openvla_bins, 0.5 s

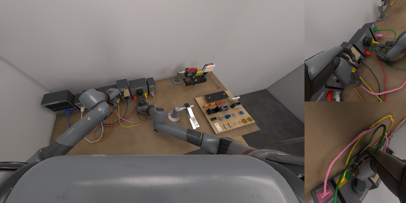R -74 -3 743, -18 -71 69, -84 47 27, 0, tips 18 38 123, 24 54 121, 6 47 118, -12 33 67. L -206 -1 638, 3 49 87, -20 86 -47, 18, tips 18 -22 108, 26 -70 109, 6 -44 74, -13 -40 66. Base. Head 0 58. Camera 1484, 0 -53 -85

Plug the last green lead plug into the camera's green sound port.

127 121 130 141 129 135 0 128 128 128 128 128 128 128 128 128 128 128 128 128 128 128 128 128 128 48 128 128 128 128 128 128 128 128 128 128 128 128 128 128 128 128 128
